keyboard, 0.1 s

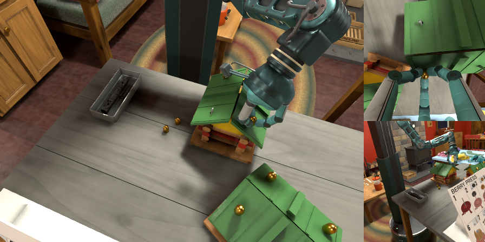R 179 443 310, 0 100 -1, 83 0 55, 10, tips 0 -12 150, 13 8 150, -11 6 150. Base. Camera 590, 2 82 57, 100 -2 0

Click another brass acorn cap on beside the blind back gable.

> a1 r6 w1 z34
